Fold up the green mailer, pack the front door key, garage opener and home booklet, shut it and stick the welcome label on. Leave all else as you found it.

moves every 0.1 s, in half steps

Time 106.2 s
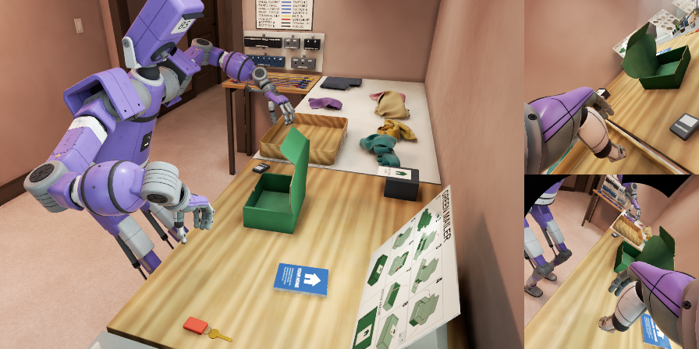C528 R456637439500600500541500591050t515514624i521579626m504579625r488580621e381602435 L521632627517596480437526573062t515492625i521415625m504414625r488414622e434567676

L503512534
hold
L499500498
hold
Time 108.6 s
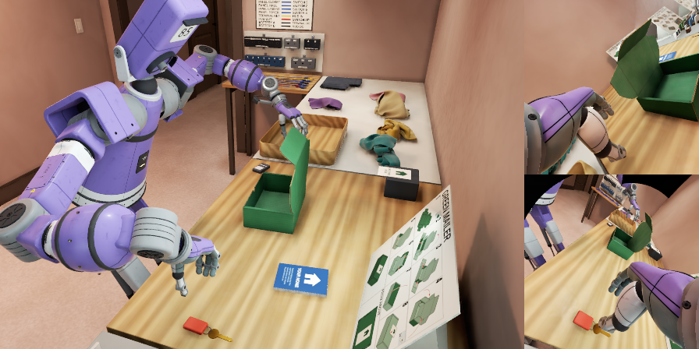C528 R464637396500600500541500591050t515514624i521579626m504579625r488580621e389602392 L530632585516597480437526573062t515492625i521415625m504414625r488414622e443568634

R503530496500498500500
R503560496
R505576496500496500500
R504568494
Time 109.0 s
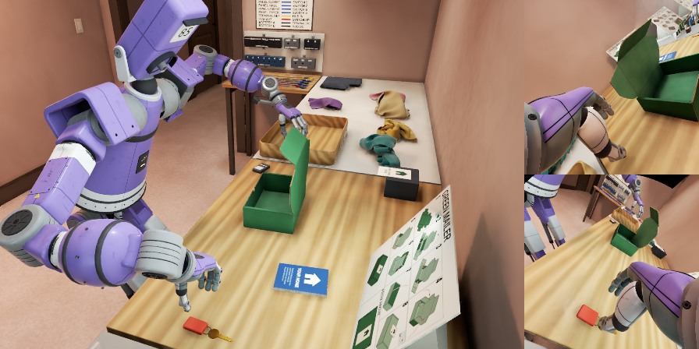C528 R465649395500600501539500592050t515514624i521579626m504579625r488580621e390606393 L530632585516597480437526573062t515492625i521415625m504414625r488414622e443568634

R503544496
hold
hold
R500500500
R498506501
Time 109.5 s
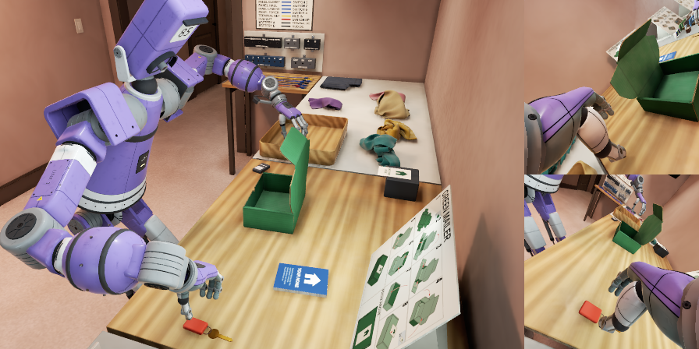C528 R465653395500600500539500592050t515514624i521579626m504579625r488580621e391609394 L530632585516597480437526573062t515492625i521415625m504414625r488414622e443568634

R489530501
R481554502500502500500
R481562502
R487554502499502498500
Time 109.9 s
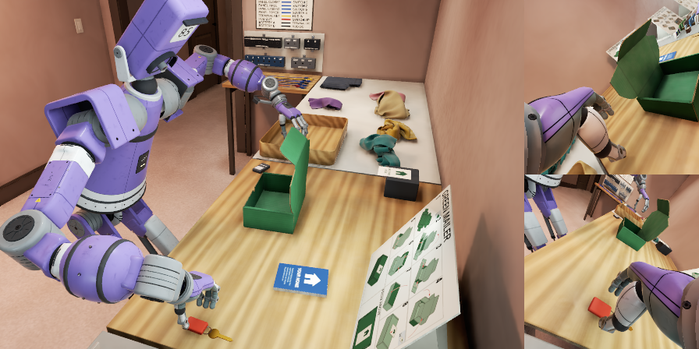C528 R462662395500600500540500592050t515514624i521579626m504579625r488580621e388611395 L530632585516597480437526573062t515492625i521415625m504414625r488414622e443568634

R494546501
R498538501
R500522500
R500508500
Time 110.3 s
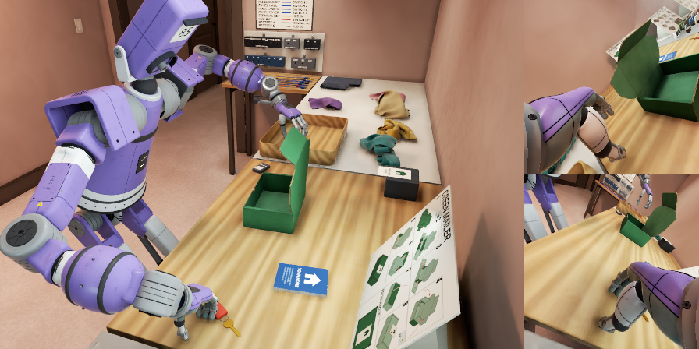C528 R462669395500600500541500591050t515514624i521579626m504579625r488580621e388614397 L530632585516597480437526573062t515492625i521415625m504414625r488414622e443568634

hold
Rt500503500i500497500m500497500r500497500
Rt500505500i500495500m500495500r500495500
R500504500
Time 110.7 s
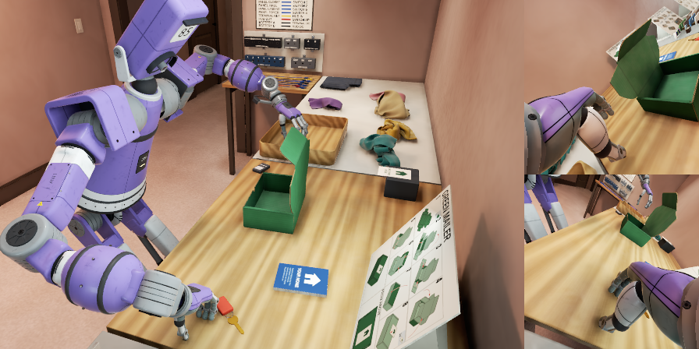C528 R462669395500600500541500591047t515515625i521578626m504577625r488578621e387614397 L530632585516597480437526573062t515492625i521415625m504414625r488414622e443568634

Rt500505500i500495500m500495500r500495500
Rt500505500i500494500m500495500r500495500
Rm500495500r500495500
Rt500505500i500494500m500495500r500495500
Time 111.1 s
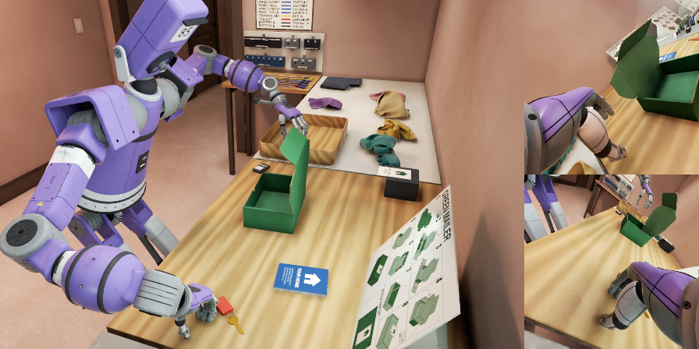C528 R462669395501600500541500591038t515519625i521574626m504571625r488572621e387614397 L530633585516597480437526573062t515492625i521415625m504414625r488414622e443568634

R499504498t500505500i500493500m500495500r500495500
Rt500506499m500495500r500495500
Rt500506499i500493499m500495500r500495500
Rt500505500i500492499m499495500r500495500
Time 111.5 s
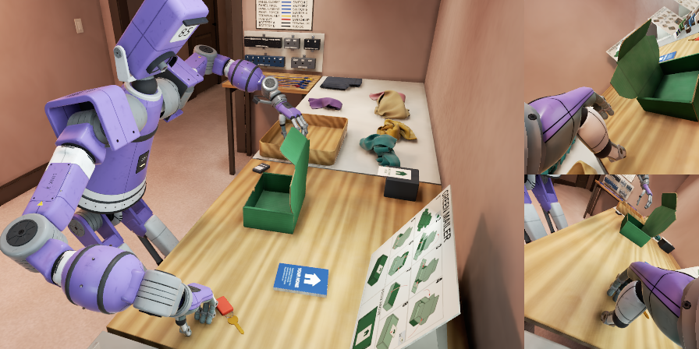C528 R462669395501600500541499591028t515525624i521570626m505565625r488566622e388614397 L530633585516597480437526573062t515492625i521415625m504414625r488414622e443568634

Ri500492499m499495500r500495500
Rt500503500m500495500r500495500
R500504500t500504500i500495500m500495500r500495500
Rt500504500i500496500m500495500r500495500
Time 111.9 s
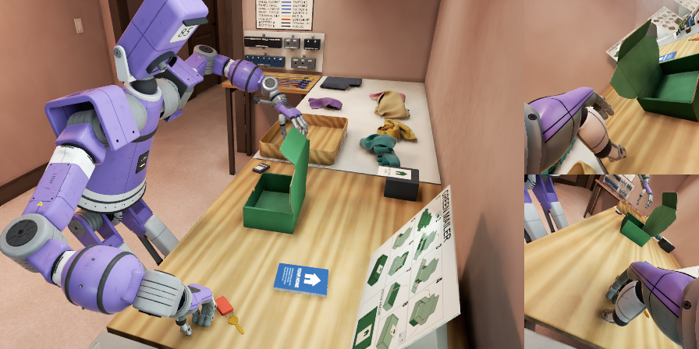C528 R462669395500600500541500591017t515528624i521561625m504559625r488560622e387614397 L530632585516597480437526573062t515492625i521415625m504414625r488414622e443568634

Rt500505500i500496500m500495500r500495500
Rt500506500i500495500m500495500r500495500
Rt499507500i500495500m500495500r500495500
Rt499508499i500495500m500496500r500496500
